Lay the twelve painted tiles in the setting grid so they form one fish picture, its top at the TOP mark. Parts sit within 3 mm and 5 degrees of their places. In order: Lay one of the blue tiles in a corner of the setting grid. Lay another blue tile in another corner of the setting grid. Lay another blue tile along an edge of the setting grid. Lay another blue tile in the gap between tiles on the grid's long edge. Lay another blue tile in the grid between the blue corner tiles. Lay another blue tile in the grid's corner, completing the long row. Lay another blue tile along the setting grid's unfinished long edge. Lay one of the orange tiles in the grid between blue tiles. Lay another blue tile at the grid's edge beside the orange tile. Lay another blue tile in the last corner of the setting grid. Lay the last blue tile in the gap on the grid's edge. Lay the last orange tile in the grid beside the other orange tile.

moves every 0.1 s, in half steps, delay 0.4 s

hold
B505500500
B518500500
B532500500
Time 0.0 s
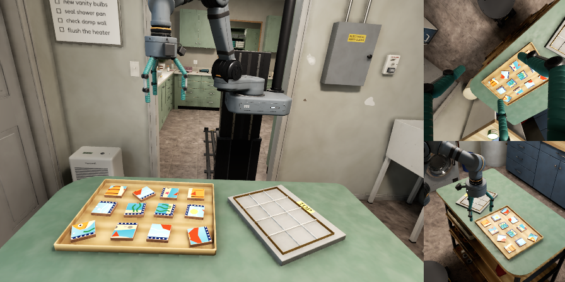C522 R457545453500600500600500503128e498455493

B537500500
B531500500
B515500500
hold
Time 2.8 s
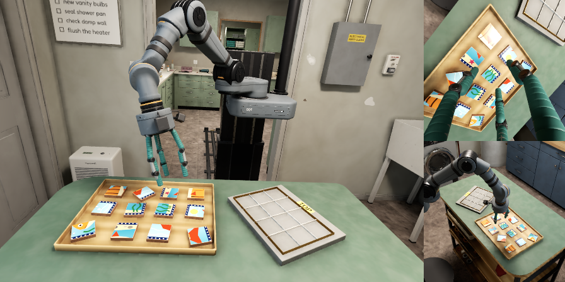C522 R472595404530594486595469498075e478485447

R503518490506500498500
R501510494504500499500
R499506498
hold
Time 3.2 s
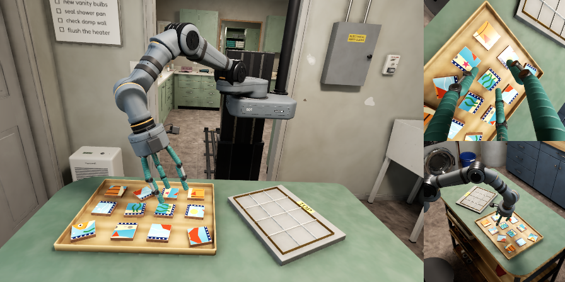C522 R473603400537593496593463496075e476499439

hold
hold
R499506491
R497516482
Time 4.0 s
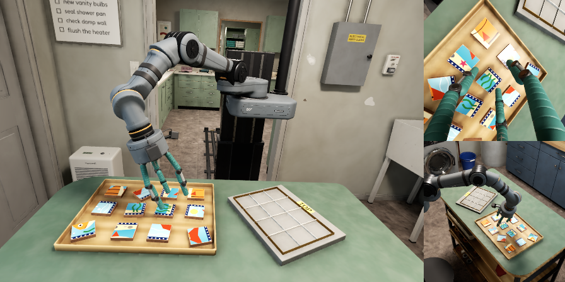C522 R473606398537593498593462495075e476503438

R499514498
R499508498
R500504500
hold
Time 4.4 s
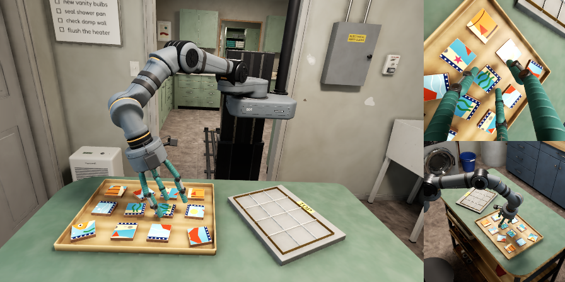C522 R473610396538593498593462495075e476509436

hold
hold
R500500500500500500488
hold
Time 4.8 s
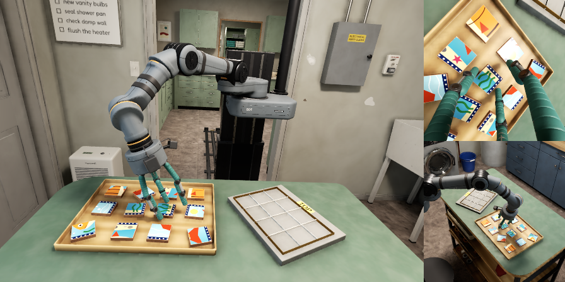C522 R473612396538593498593462495075e476510435

hold
hold
hold
hold
R500488500
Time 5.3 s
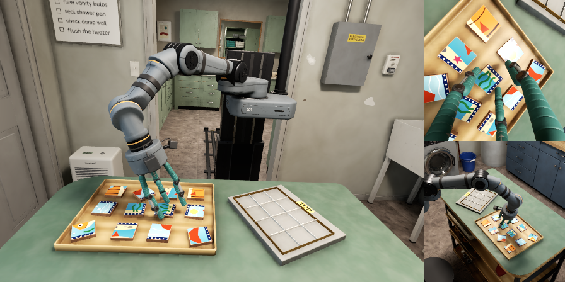C522 R473612396538593498593462495066e476510436

R500468500
R504452499500506500500
R514446502500516500500
R524454503501526502500
R531466505501534502500
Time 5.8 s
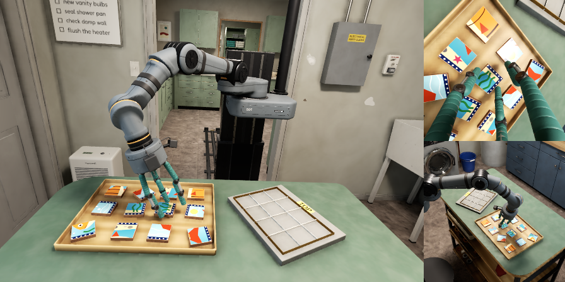C522 R473610396537593498593462495066e476510436

R537476503502540503500
R538484505503544505500
R541490505505548507500
R545494507506554508500
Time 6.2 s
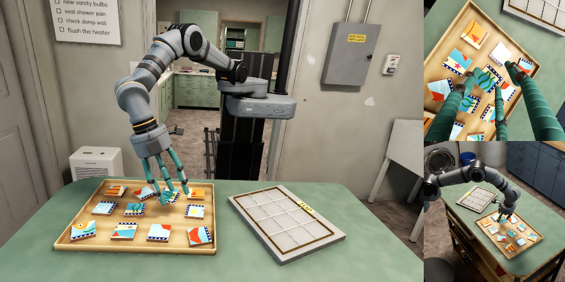C522 R477599396535593491591464478066e480494439

R547496508509556509500
R546500506510558510500
R546502506510558507500
R546502509509560506500
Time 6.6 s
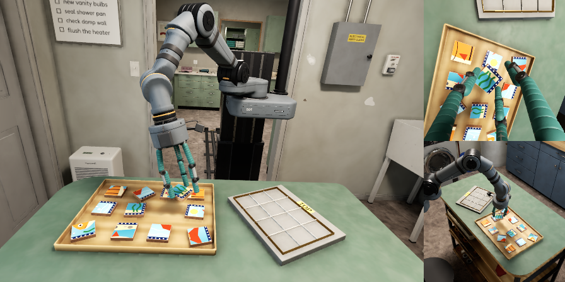C522 R485597397527595483581468450066e486484441

R544502510508560504500
R544502510507560503500
R544500510504558499500
R540500511502554499500
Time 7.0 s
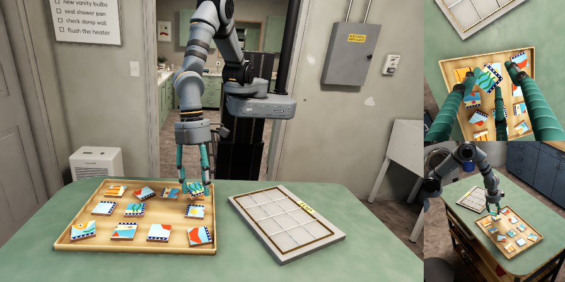C522 R495597398513597480552477418066e499475440

R530500511498544501500e529492499
R521502509498532501500e513496505
R515502511497526500500
R516500508496524498500
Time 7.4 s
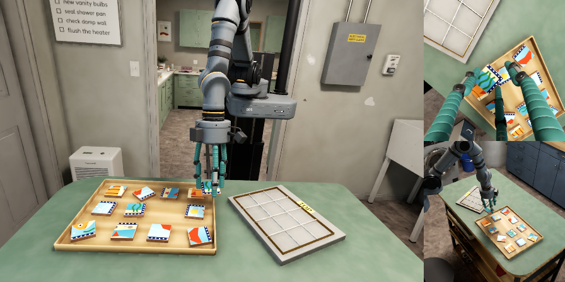C522 R504597400503598480512480403066e511471438

R519498509497524500500
R523498508496526501500
R529500509494534502500e524506527
R532500514490544503500e536508530
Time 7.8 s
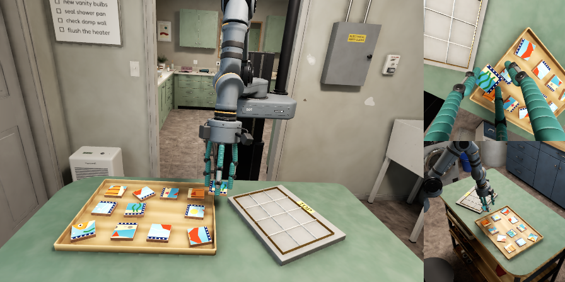C522 R509597402496597478485478404066e516470440

R541498520489552505500e556506524
R548498520489556505500
R550504518492558506500
R548508520495558506500
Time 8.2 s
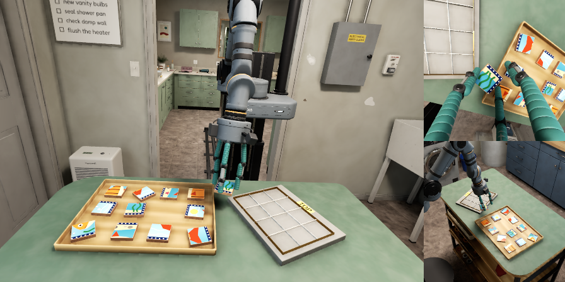C522 R514597404490597476465474410066e519470443

R543510519496552505500
R536514516498544504500
R526516513500532503500
R516516508500522500500
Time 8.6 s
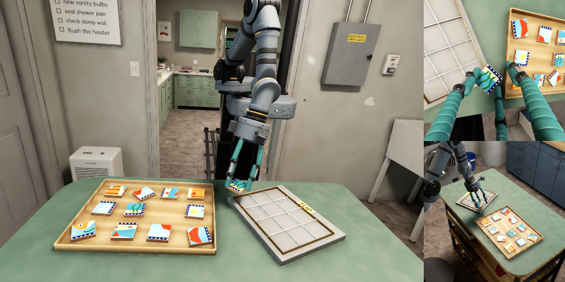C522 R523597408475594476433465435066e533472446

R510512503500512500500
R503506500
R501502502500500500500
R500500500
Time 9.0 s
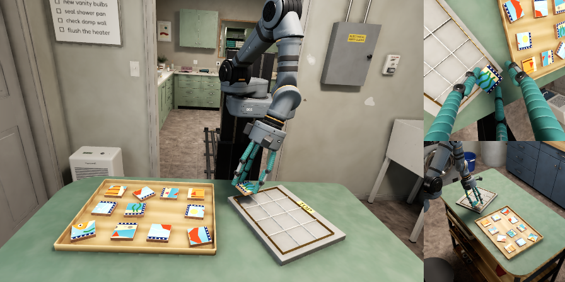C522 R531600412466593484417463459066e548476440

hold
hold
hold
R496506488
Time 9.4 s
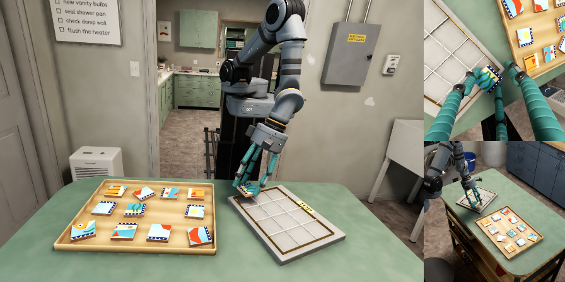C522 R531601412466593484416462461066e549477439

R494514477
R494520475
R496520481
R497518490
R499516498
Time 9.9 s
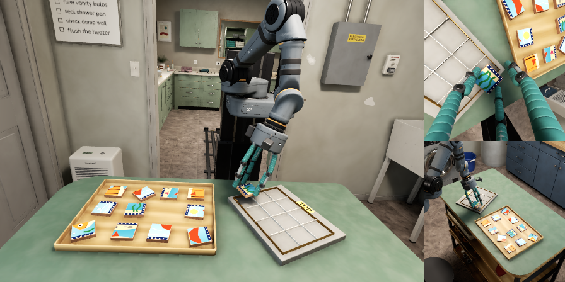C522 R531602411466593484416462461066e548477438

R500512500
R500508500
hold
hold
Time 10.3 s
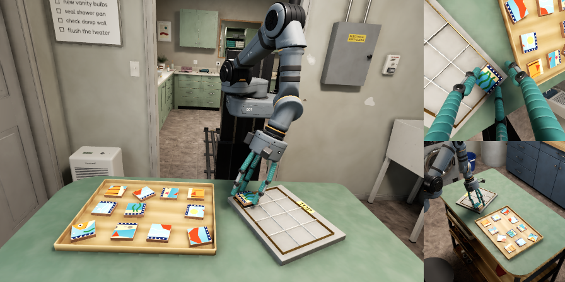C522 R530606407466593485416462461066e548482434

hold
R500500500500502500510
hold
hold
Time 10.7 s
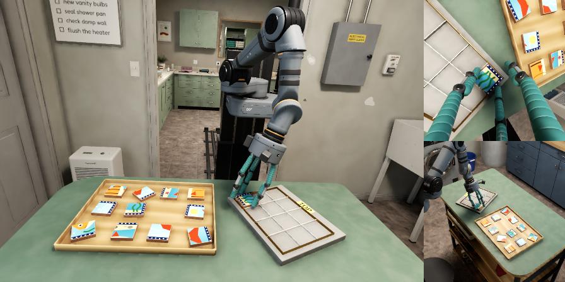C522 R530608407466593484416462461066e548483434

hold
R500490500
R500472500
R482458498498502501500
R450454496500506503500
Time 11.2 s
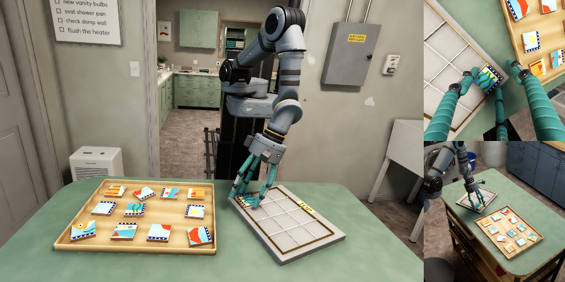C522 R530608407466593485416462462076e548483434

R417462493499510506500
R393474488497512507500
R379484486497514507500
R375488486497516507500e417504505
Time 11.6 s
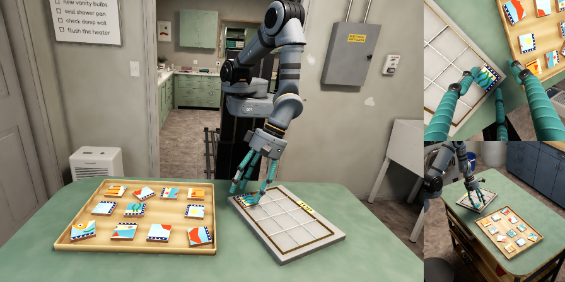C522 R527602406465592484416462463076e544477436

R377492487497516510500
R376496485497514510500
R376498485497514510500
R378498484497514510500
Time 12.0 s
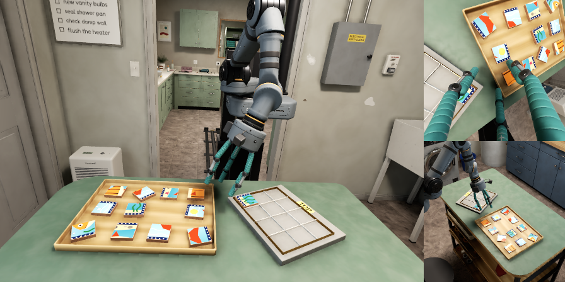C522 R507597404461591486414458470076e532475436

R376500485499514508500
R378500484499514508500
R378502484497516510500
R378508484497516510500
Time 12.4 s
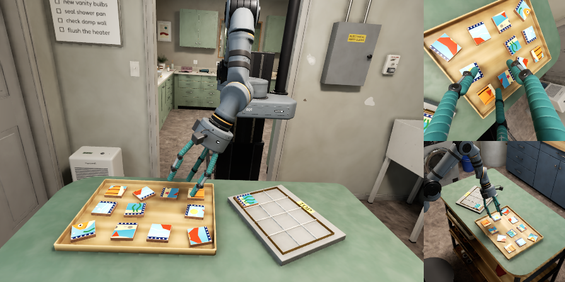C522 R480595401454588490414453481076e516478436

R382514483497514510500
R388520484499512508500
R408526485499510508500e454564494
R430530488497506507500
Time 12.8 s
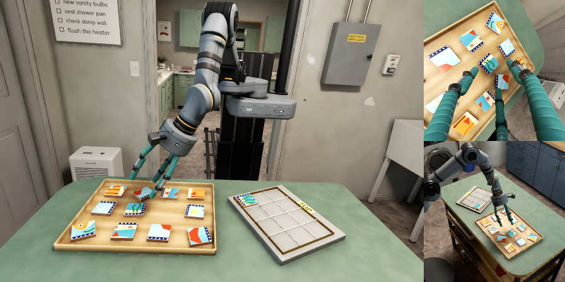C522 R453596399448585496415448491076e501484434

R455530493498504504500
R475526493498502504500
R491520491
hold
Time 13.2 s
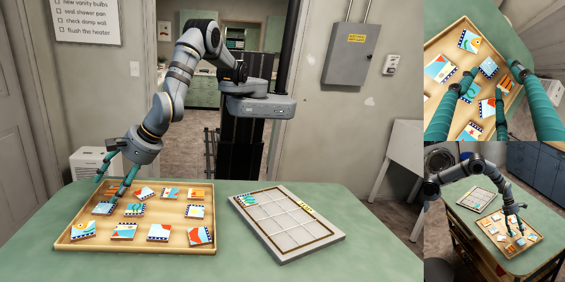C522 R427601396443582501418443500076e487499432

hold
hold
hold
R502510499500502500500
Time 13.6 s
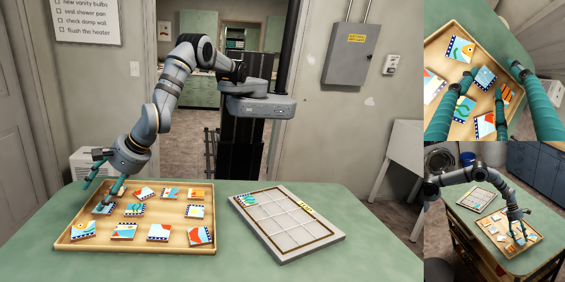C522 R422606395442581502419442502076e486504431

R502518499
R500520497
R502518499
R500514500
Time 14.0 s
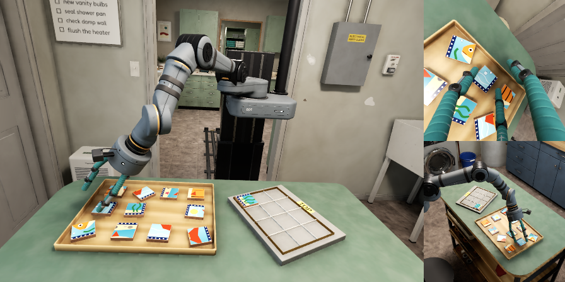C522 R422606395442581501419442502076e486505430

R500508500
R500506500
hold
hold
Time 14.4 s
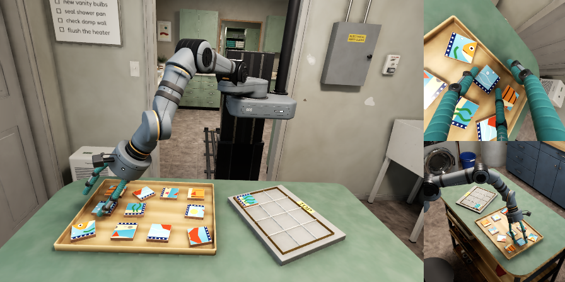C522 R422610395442581502419442503076e486508429

hold
R500498500500500500487
hold
R500500500
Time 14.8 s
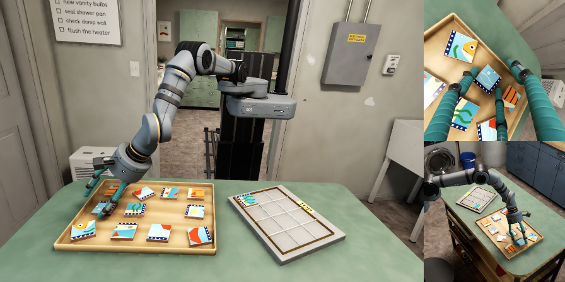C522 R422611395442581502419442503076e485509429

hold
hold
hold
R500490500
R500470500
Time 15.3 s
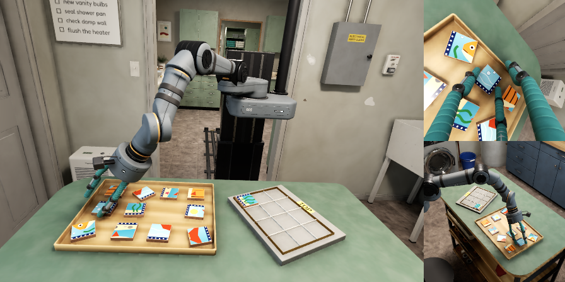C522 R422611395442581502419442503066e485509429

R512452503
R535446507500498500500
R559452510500494500500
R582462515500492500500
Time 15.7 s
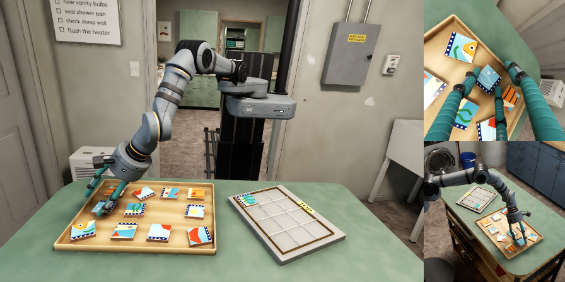C522 R422608395442581502419442503066e486506430

R603474520502490499500
R617482522502490499500e564452511
R622490523502490499500e569464510
R626496525503490500500
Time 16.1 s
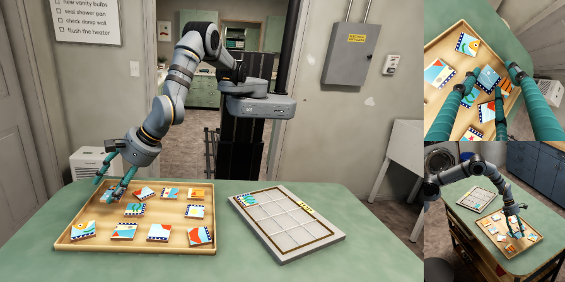C522 R431599396442581499419442500066e490496431

R626500525503488500500
R628502524502488499500
R629502526502488499500
R628500524502488499500
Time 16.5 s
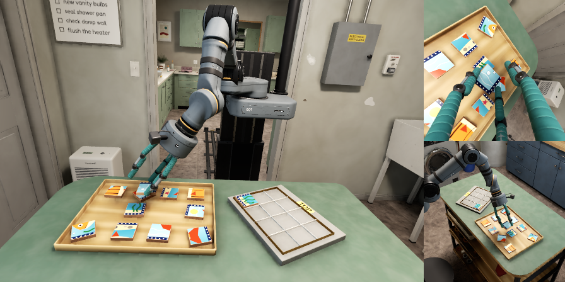C522 R460595402442581494419442492066e508483434

R625500524502490499500
R628502524502490499500e599492511
R628502524502488499500e599496518
R628502524502488499500
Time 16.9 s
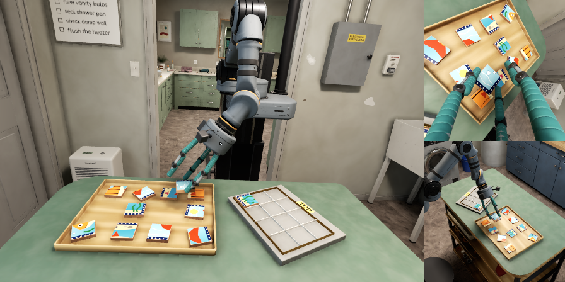C522 R488595407443581488420441484066e528479435

R629504523502488499500
R629506523502488499500
R628510524502488499500
R625512524500488500500
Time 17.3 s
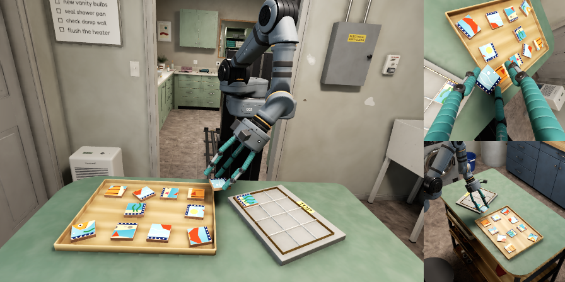C522 R512595411444581484422442478066e544478437

R610516520500490500500
R590522517502492499500e570520519
R564524511502494499500
R537522508
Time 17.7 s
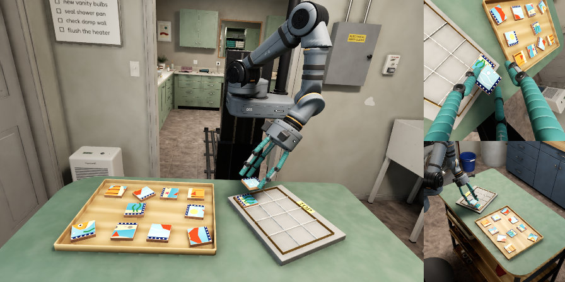C522 R539596416446581479424442471066e567479441

R518516504
R507508500
hold
hold
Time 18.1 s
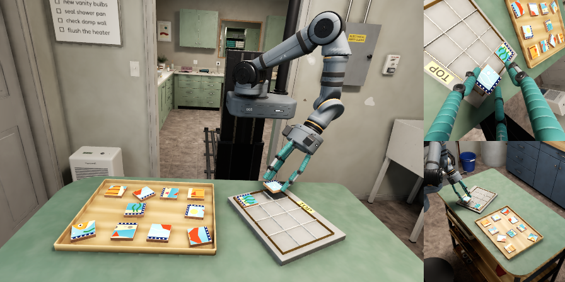C522 R557601419447581476426441467066e586484446

R498500501
R498504501500498500500
R500512503
R501518502
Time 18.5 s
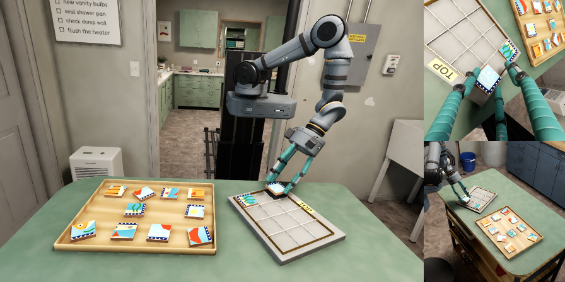C522 R558602419447581476426442466066e587485445

R502520499
R500516500
R500510500
hold
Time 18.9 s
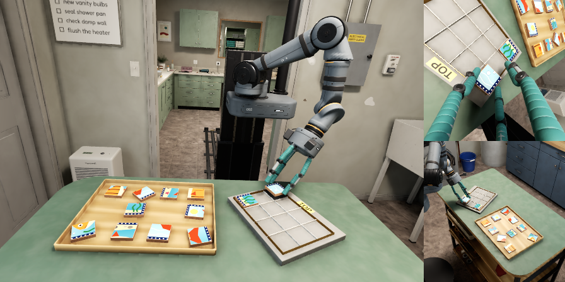C522 R558604420447581476426442466066e587486445

R500502500
hold
hold
R500500500500500500510
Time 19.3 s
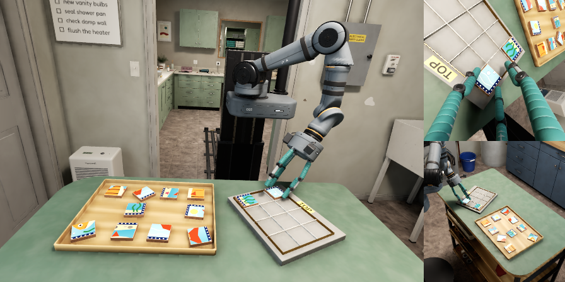C522 R558607420447581476426442466066e588489445

hold
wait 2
R500490500
R497470500
R477456499500502500500
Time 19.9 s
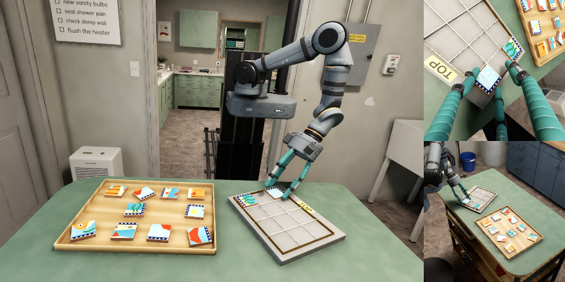C522 R558607420447581476426442466075e588489445

R443454499500508500500
R406464499500514500500
R379476496500518500500
R367486496500520500500e393486478
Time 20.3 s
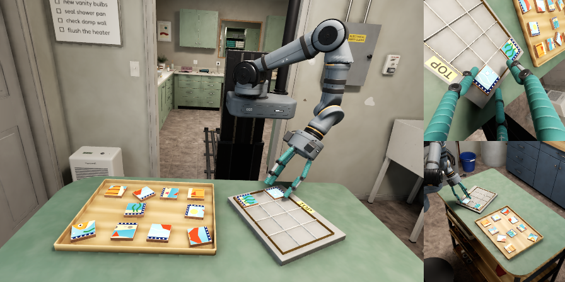C522 R558604420447581476426442466076e587487445

R364492496500518500500e389492479
R367494496501518502500e390496483
R367498496500520503500
R367502496498520501500
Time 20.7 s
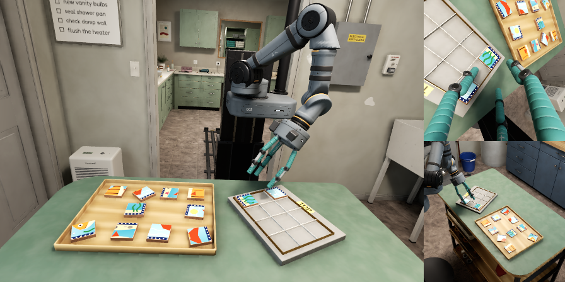C522 R540596419446582480423442472076e571478443

R367504496500518500500
R369510495500518500500
R372518496498518501500
R386526495498516501500
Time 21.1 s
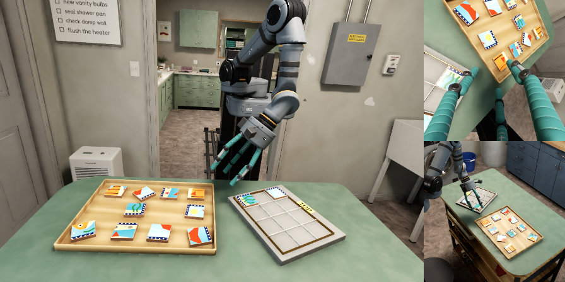C522 R510595418443582489420442484076e547478439

R409532496498512501500
R440534496498506501500
R469532498498504501500
R489522498
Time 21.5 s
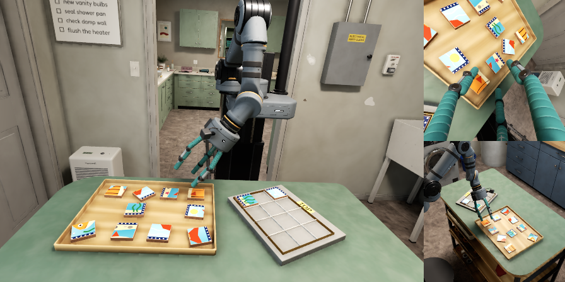C522 R482598418443582498418443495076e523480436

hold
hold
R502500499
hold
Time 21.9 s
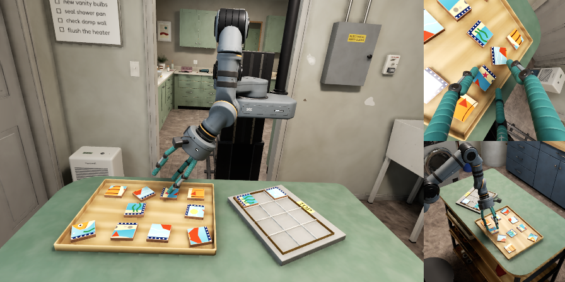C522 R467605418443582502418443501076e511489433

R500504497
R503512498
R503520498
R503522498
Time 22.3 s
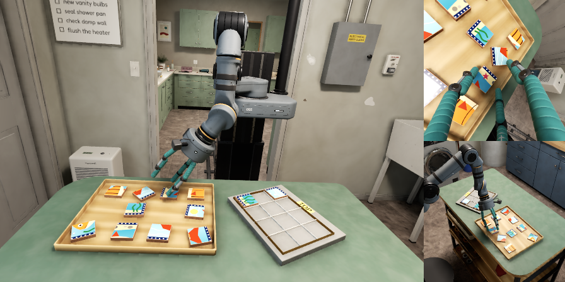C522 R466606418442582501418442501076e511489433

R500518500
R500510500
R500506500
hold
